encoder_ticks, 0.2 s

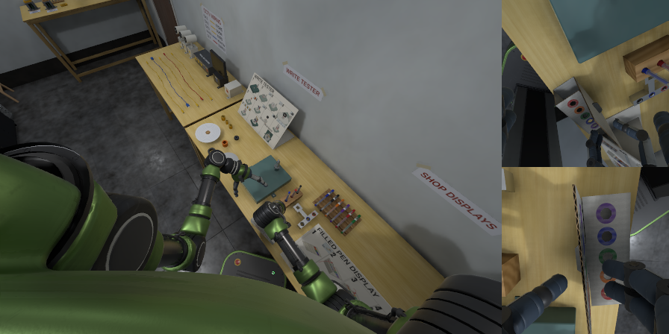R joints -48 -10 98 -38 -82 -97, 347 -19 123, -3 2 -100, -86 52 3, 33, tips 0 -26 145, 12 24 146, -12 25 146. L joints 7 -2 94 60 -88 112, 441 113 188, -15 -40 -91, 39 -86 31, 126, tips 0 75 145, 12 -74 147, -12 -74 147. Torso joints 831. Base. Camera 97 18 1020, 48 13 -87, 26 -97 0
1503,1937,3163,1616,1119,939,33,0,-26,145,12,24,146,-12,25,146,2122,2024,3113,2736,1043,3319,126,0,75,145,12,-74,147,-12,-74,147,831,0,0,2048

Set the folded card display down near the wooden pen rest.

1503,1937,3163,1617,1119,939,26,0,-22,145,12,19,146,-12,20,146,2122,2024,3113,2736,1043,3319,126,0,74,146,12,-74,147,-12,-74,147,831,0,0,2048
